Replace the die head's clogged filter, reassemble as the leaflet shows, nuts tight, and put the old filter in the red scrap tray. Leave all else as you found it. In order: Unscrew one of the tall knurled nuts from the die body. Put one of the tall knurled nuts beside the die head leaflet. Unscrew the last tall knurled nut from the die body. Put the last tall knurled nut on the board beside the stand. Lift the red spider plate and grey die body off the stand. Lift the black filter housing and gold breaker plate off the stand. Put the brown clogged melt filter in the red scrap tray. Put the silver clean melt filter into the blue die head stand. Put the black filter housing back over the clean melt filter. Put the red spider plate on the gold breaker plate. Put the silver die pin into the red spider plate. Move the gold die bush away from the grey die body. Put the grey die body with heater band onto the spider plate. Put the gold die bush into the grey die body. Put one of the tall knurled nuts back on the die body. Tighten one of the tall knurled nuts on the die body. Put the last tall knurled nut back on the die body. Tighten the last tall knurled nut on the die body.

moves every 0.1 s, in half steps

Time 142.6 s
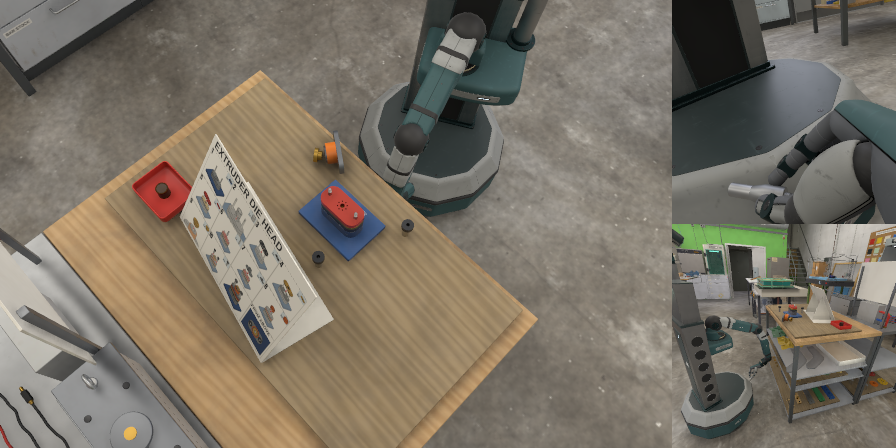C567 R562967489480563575597500525005t516532624i517558625m507545565e559853464

Rt499490500i499511499m500500502
Rt499491500i498513499m500498504
Rt499496500i498509500m500499503
Ri499503500m500500506
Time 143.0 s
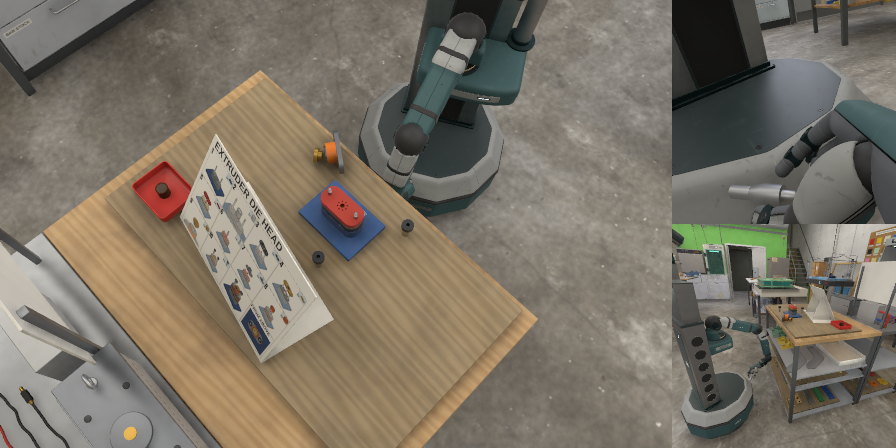C567 R562967489480563575597500525018t515523624i515570625m507544568e559853464

R500498500m500500506
Rt500501501
R500496500
hold
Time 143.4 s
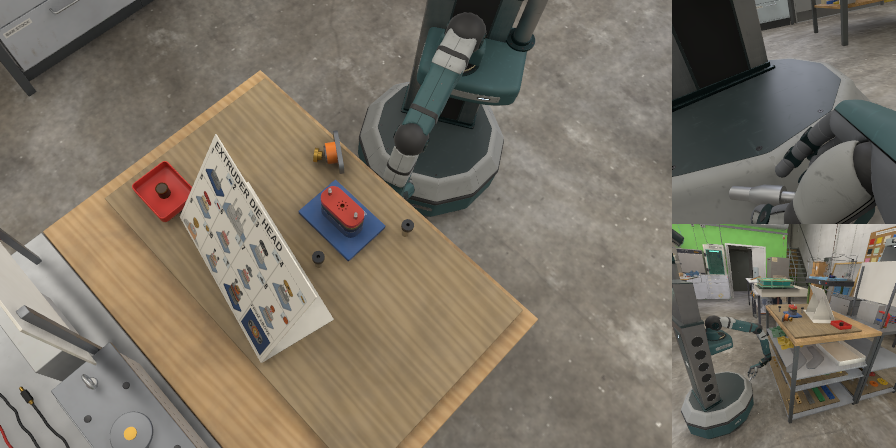C567 R562967489480563575597500525017t515524625i515570625m507543574e559852464

R502490501502500501500
R503476500502500504500
R501470498501504511500
R501476498502512523500
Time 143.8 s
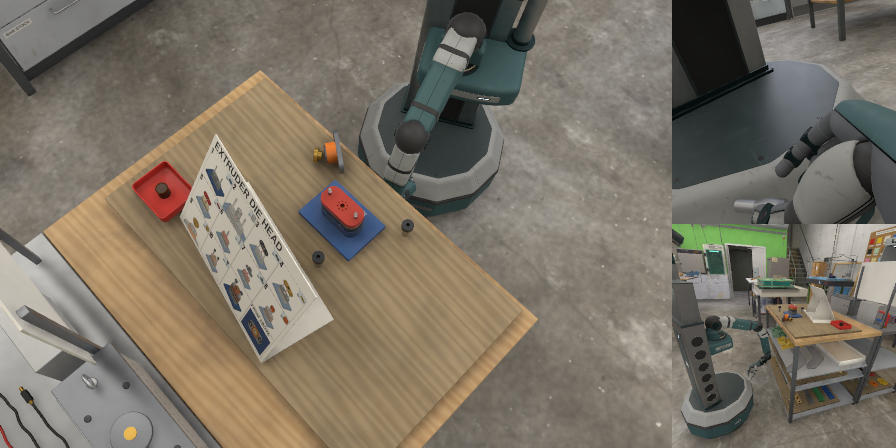C567 R563962489478561576597506523017t515525625i515570625m507543574e558847462

R500484500502518531500
R498490499502520531500
R498492499502522531500
R498494499502522531500
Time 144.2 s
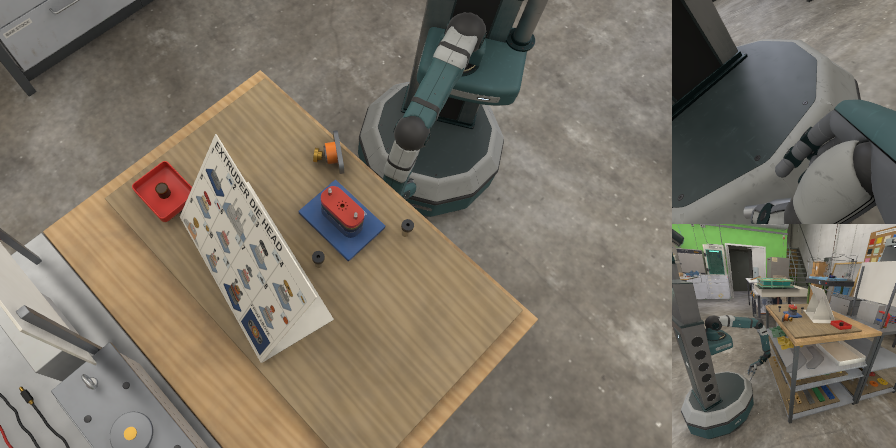C567 R563960489477554581596528508017t515525625i515570625m507543574e557841461

R500494500501522530500
R498492499501524530500
R498492499501526530500
R498494499501526530500
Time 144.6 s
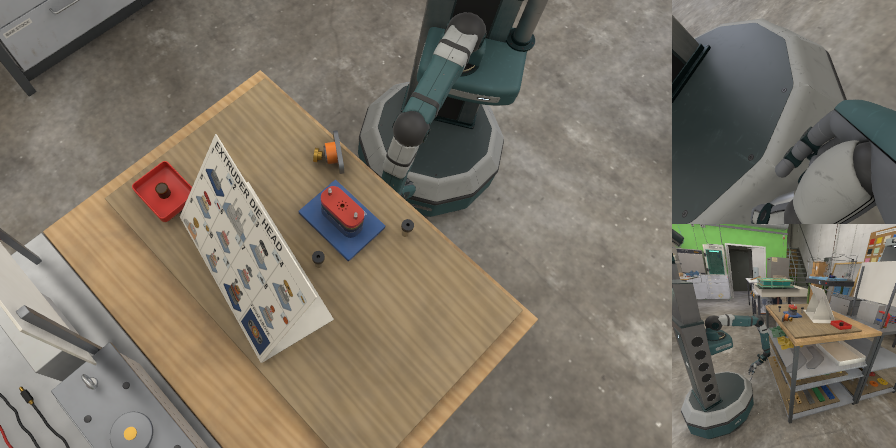C567 R563958489480549585587548492017t515525625i515570625m507543574e556835461

R497494500501526527500
R496492499501528527500
R496492499501528527500
R497492500499528526500
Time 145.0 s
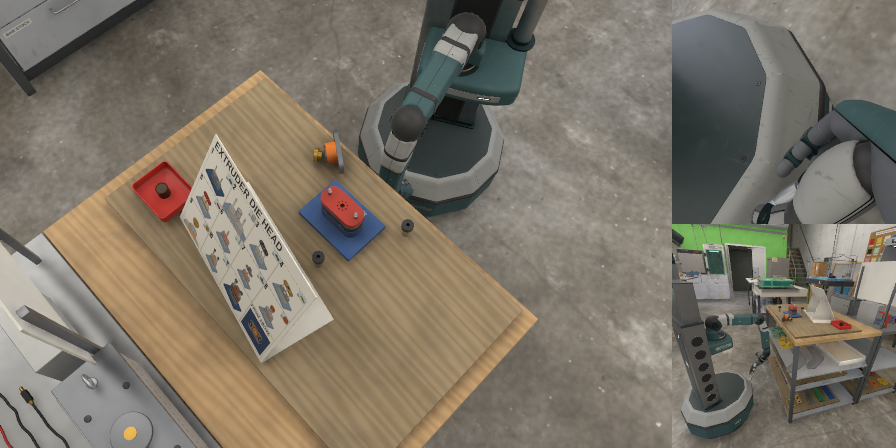C567 R563956489489545589572565476017t515525625i515570625m507543574e554830462

R497494500500528524500
R496494499500530524500
R496494499500530524500
R496494499499530523500
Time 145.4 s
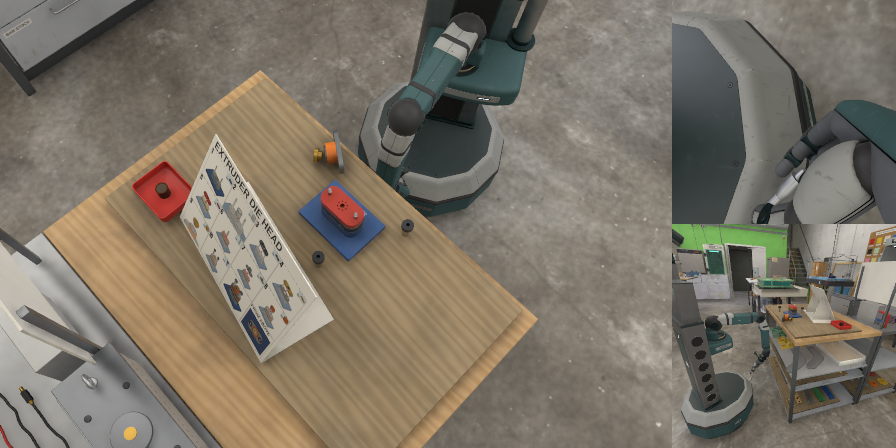C567 R562955488501544590553576462017t515525625i515570625m507543574e551825463

R494496500500530521500
R493498499500532521500
R494500498500532521500
R494500498500532521500
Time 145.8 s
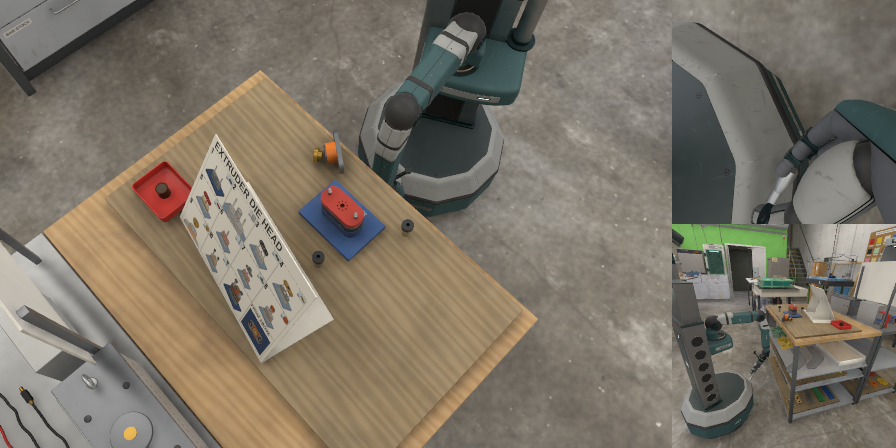C567 R562955488515545588530583452017t515525625i515570625m507543574e549821465

R493500499499532520500
R491502498500534518500
R491502498500534518500
R491504498500534518500
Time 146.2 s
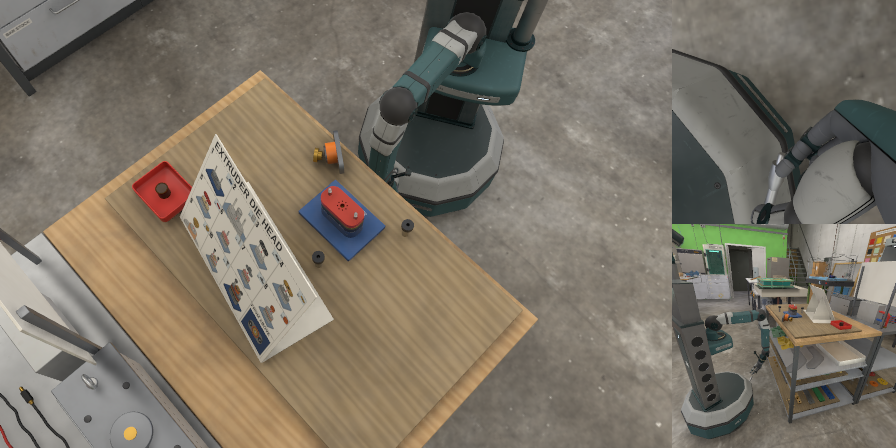C567 R560955487530549582506585448017t515525625i515570625m507543574e546819468

R491504498498534517500
R491506498498534517500
R494506498500534516500
R494504498500534516500
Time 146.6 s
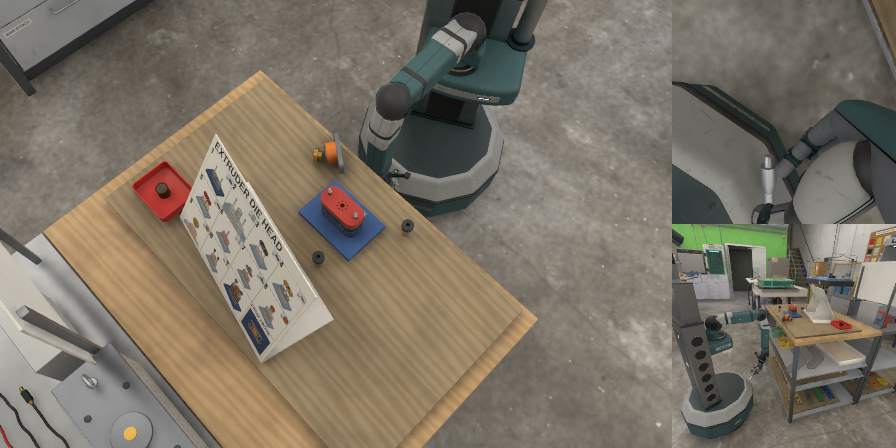C567 R559957487543553573482584449017t515525625i515570625m507543574e543817470

R491504498498534517500
R493504499497534516500
R493504499498536514500
R493504499498536514500
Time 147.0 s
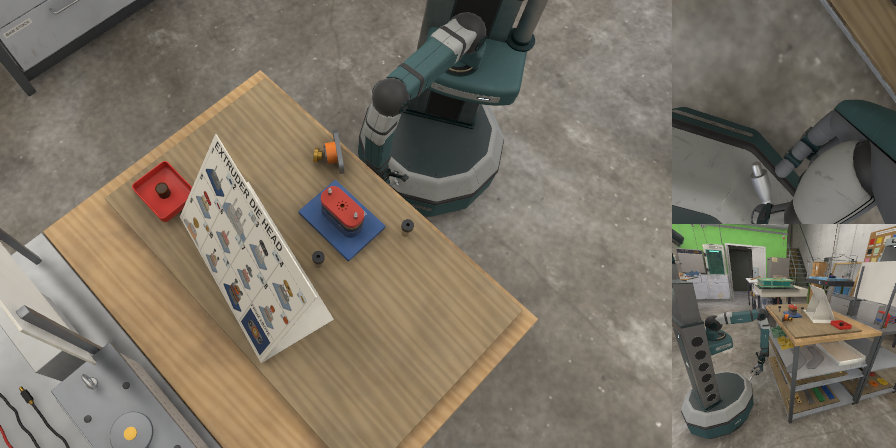C567 R558958486554559559460580456017t515525625i515570625m507543574e541815472

R493504499498536514500
R493506499497534513500
R494506500497536513500
R496504499497536513500i500499501
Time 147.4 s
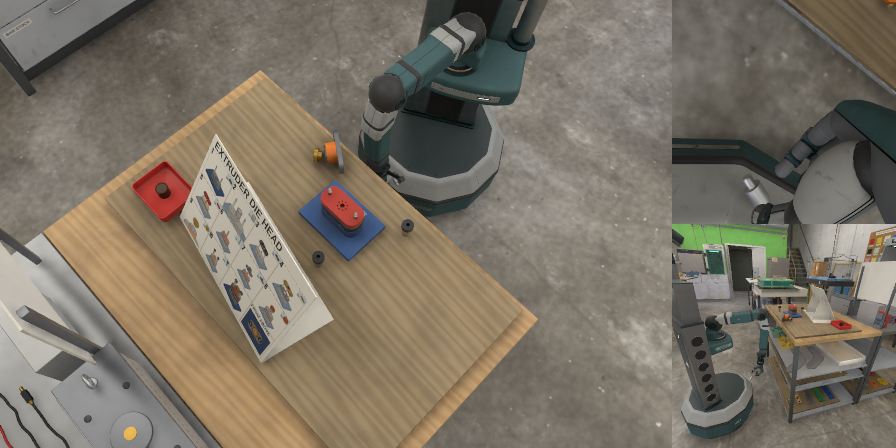C567 R557959485562566542442575467017t515525625i515570625m507543574e538815475

R496504499497536513500
R493504499495536512500
R494504500495534512500
R496504499495528509500
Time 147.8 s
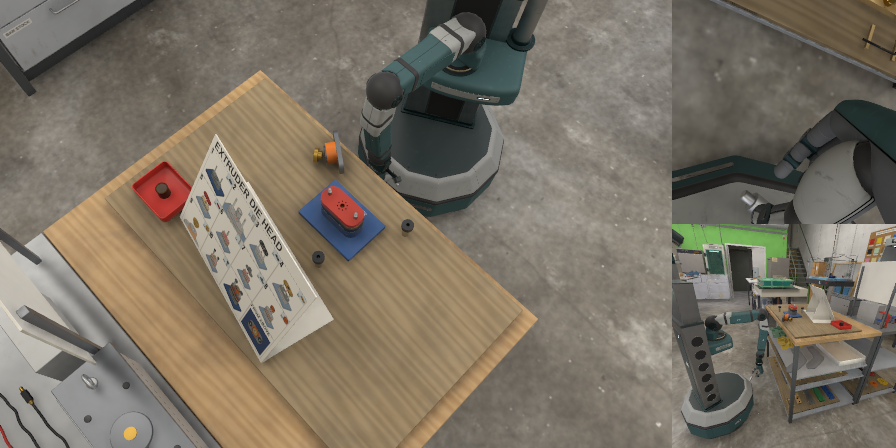C567 R555960485564573524429568482017t515525625i515569626m507543574e537814477

R500504500498518506500
R500502500
R500500500499502502500
hold
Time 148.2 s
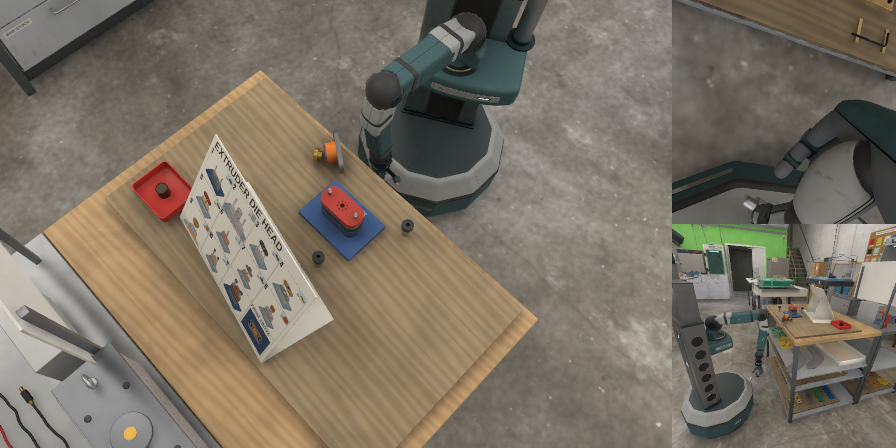C567 R555961484564574519427567485017t515525625i515569626m507543574e536814477

R500500500500500500500
R504504501499500502500
R512514505496498505500
R519522506495496506500
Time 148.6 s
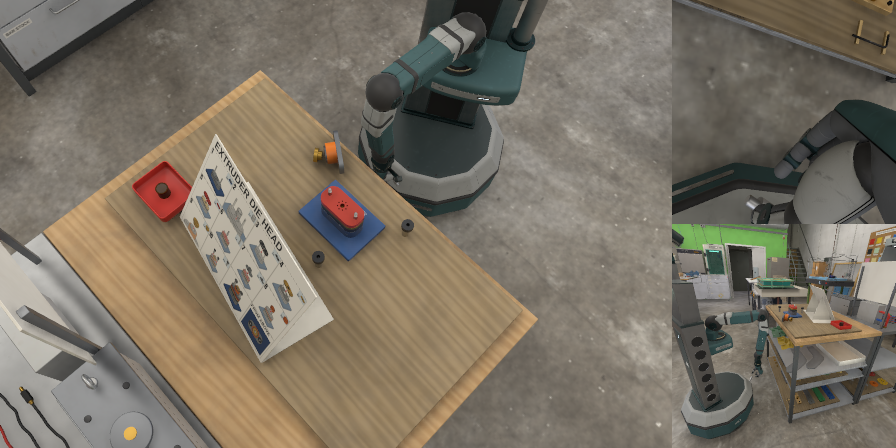C567 R557963485562576519426565483017t515525625i515569626m507543574e537816477

R520524507493494508500
R518522507495494506500
R516520506496496505500
R513516503
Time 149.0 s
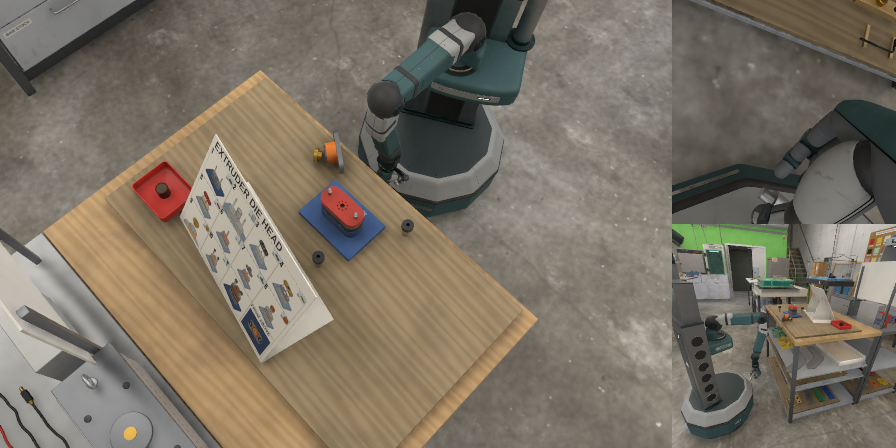C567 R560967486559579518424562478017t515525625i515569626m507543574e538821475

R510512503500498500500
R506508502
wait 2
R500500500
hold
Rt500506500i500493500
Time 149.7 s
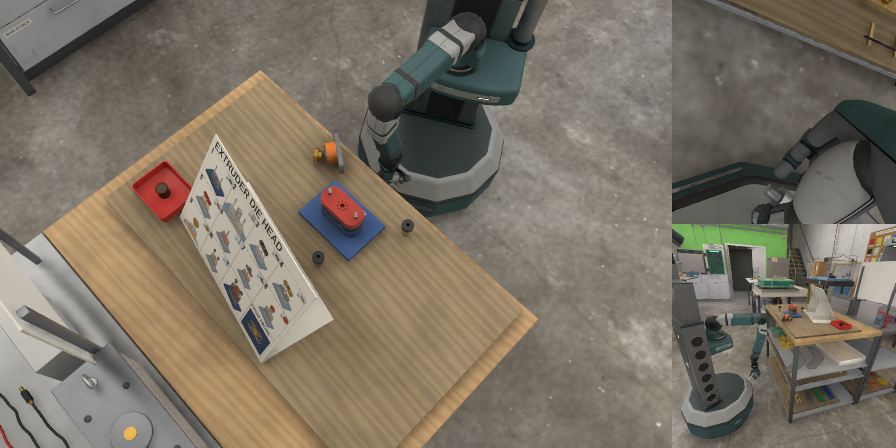C567 R561969486559579519425562478017t515525625i515569626m507543574e539823474

hold
Rt500506500i500493500
Rt500506500i501492500
Rt500505500i501493500
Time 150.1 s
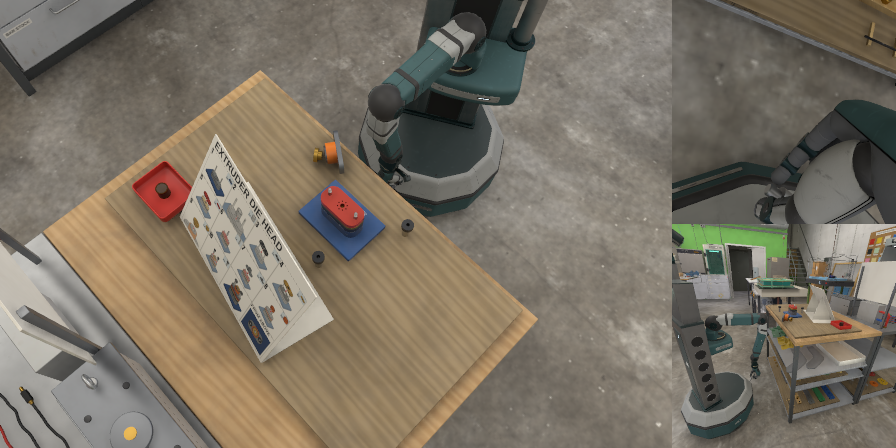C567 R561969486559579519425562478006t515531625i515561626m507543574e539823474

Rt500506499i501492499
Rt500500499i501492499
Rt500505498i501495498
Rt500509497i501492497m500500498
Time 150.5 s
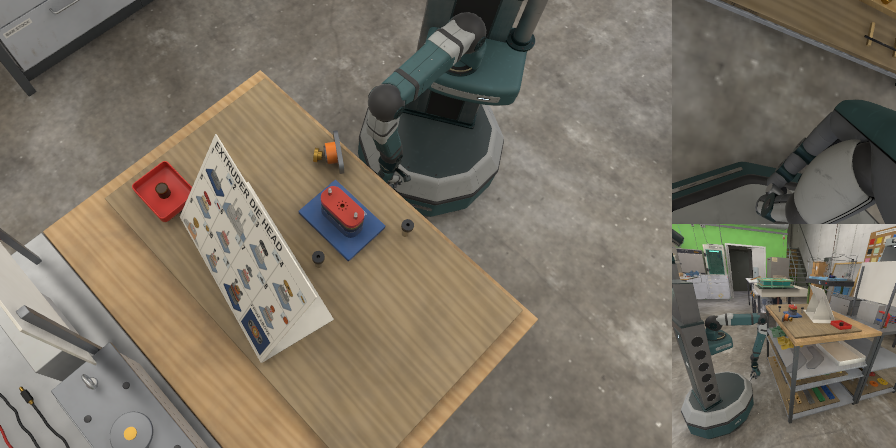C567 R561969486559579519425562478001t515533624i516554626m507543574e539823474

Rt501511497m500500497
Rm500500497
Rt500508498m500500497
Rm500500497
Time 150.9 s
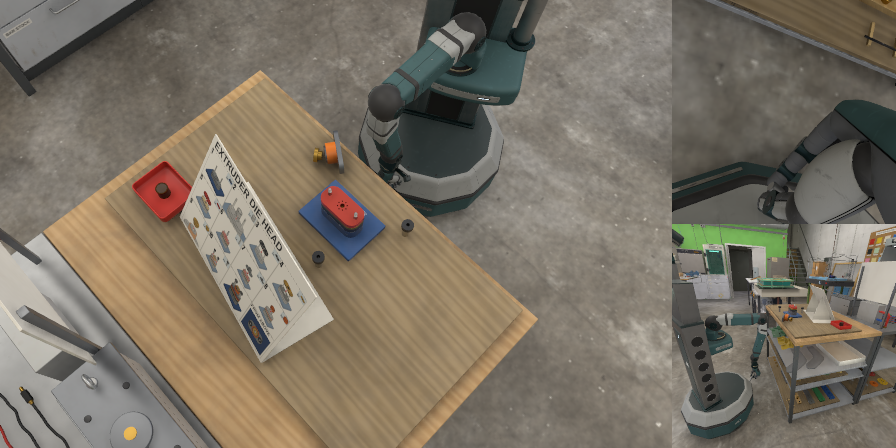C567 R561969486559579519425562478000t516536624i516554625m507544570e539823474

Rm500500497
hold
Rm500500497
R500498500
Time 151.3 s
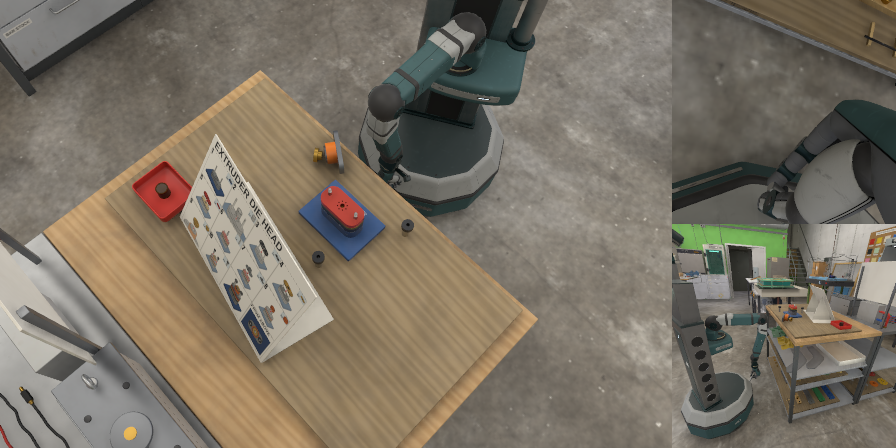C567 R561969486559579519425562478000t515536624i516554625m507544567e539823474

R500494500
R500492500t501507498i501492497m500500497
R500490500
R500488500
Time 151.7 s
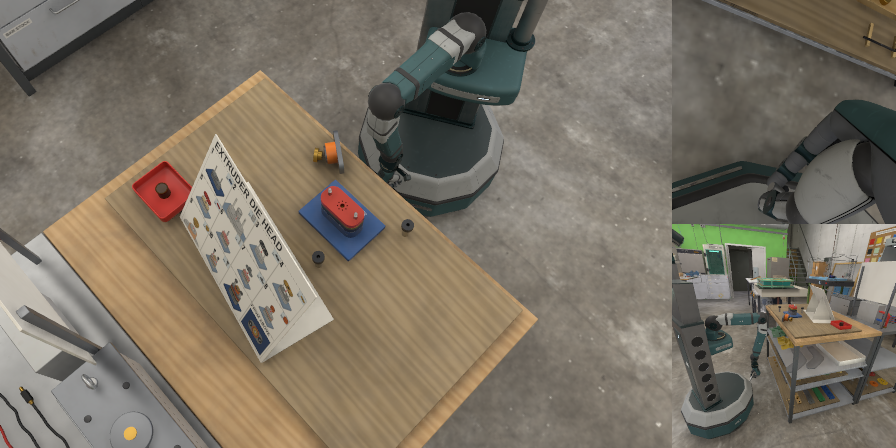C567 R562967486559579519425562478000t515536624i516554625m507544564e539822474

R500486500m500501499
R500484500
R500488500
hold
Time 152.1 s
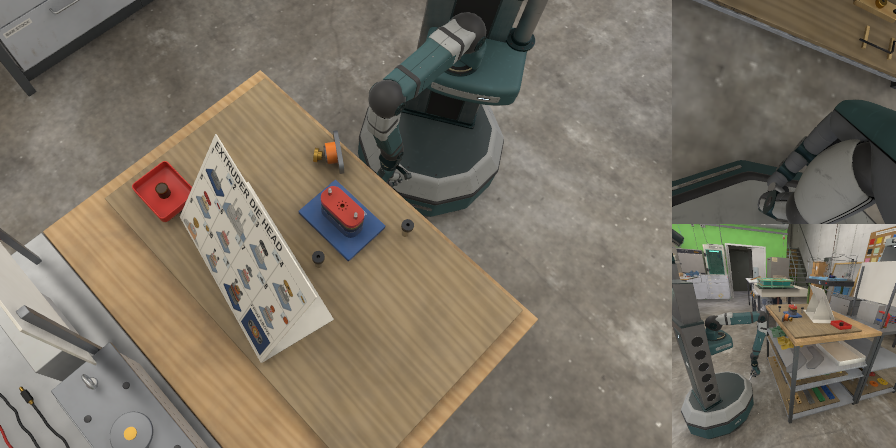C567 R562965486559579519424562478000t515535624i516554625m507545563e539819474

hold
Rt502508498
Rt502510497i502490496
R500492500t502513496i502487495
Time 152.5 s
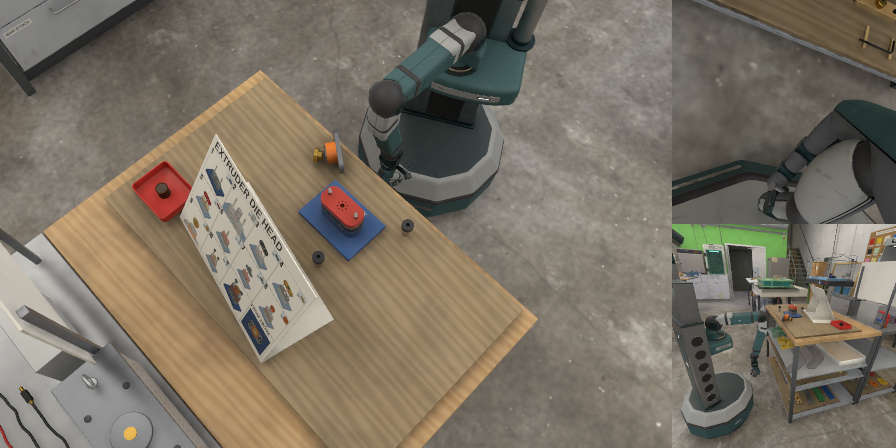C567 R562964486559579519425562478000t515536624i516554625m507545563e539819474

R500478500t503515495i503486494
R500460497t503517494i503484493
R501444493500498500500i503483493
R502432486500494500500t501514495
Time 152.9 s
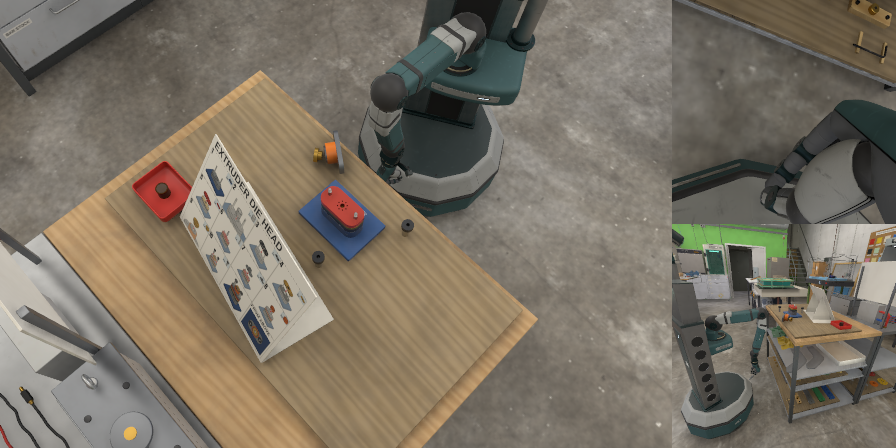C567 R562957486559579519424562478000t516540623i518550624m507545563e540811474

R504422474500492500500t501513495
R504416464500492500500t499500502i499502502m499499511
R504412459500490500500t500501501i500501501
R504410459500490500500t500502501i500500501
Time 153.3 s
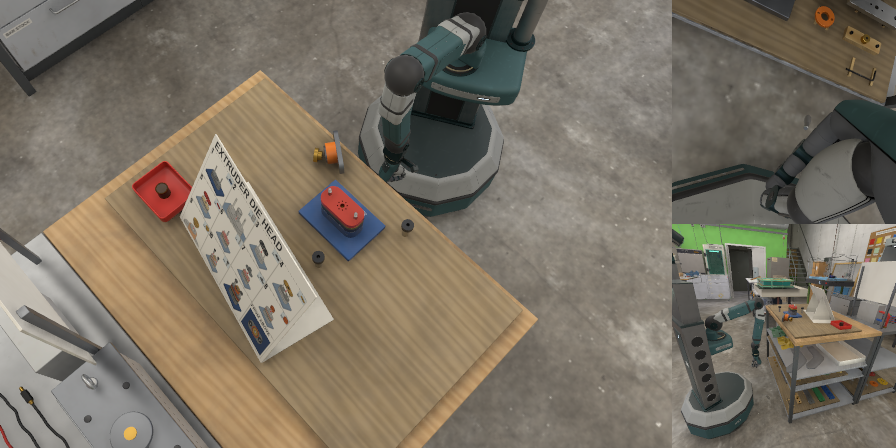C567 R562939479557579522426561472000t515539624i517552626m506543571e548792474

R504410456500490500500t501504499i501496499
R504420461500492500500i501495499m500500498
R503456479t501505498m500500497
hold
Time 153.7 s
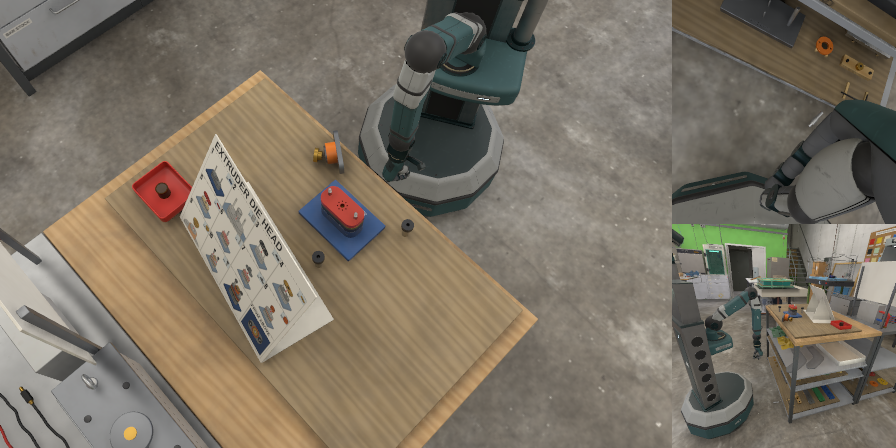C567 R563924472555580525427561468000t515539625i517550625m506544572e558777478

R498500499m500500497
Ri500496499
hold
Ri500497499m500500499
